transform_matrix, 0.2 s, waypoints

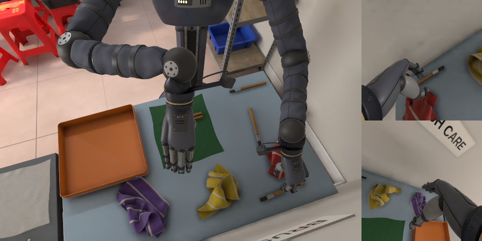R 611 -14 323, 0 0 -100, 100 0 0, 96, tips 15 -12 123, 21 106 124, 4 106 125, -13 107 122, -28 104 102. L 638 318 77, -1 0 -100, -93 -36 1, 30, tips 15 -24 124, 24 -69 125, 6 -69 125, -10 -41 66, -21 -39 59. Base. Camera 797 -7 847, -45 -4 -89, -3 100 -3
right matrix: 0.001 1.000 -0.001 0.611 1.000 -0.001 -0.001 -0.014 -0.001 -0.001 -1.000 0.323; gripper: 0.096; thumb: 0.015 -0.012 0.123; index: 0.021 0.106 0.124; middle: 0.004 0.106 0.125; ring: -0.013 0.107 0.122; little: -0.028 0.104 0.102
left matrix: 0.359 -0.933 -0.006 0.638 -0.933 -0.359 -0.003 0.318 0.000 0.007 -1.000 0.077; gripper: 0.030; thumb: 0.015 -0.024 0.124; index: 0.024 -0.069 0.125; middle: 0.006 -0.069 0.125; ring: -0.010 -0.041 0.066; little: -0.021 -0.039 0.059
base: 0.000 0.000 0.000

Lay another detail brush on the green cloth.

left matrix: 0.363 -0.932 -0.001 0.656 -0.932 -0.363 -0.001 0.341 0.000 0.001 -1.000 0.066; index: 0.023 -0.068 0.125; middle: 0.006 -0.070 0.125; little: -0.021 -0.039 0.060
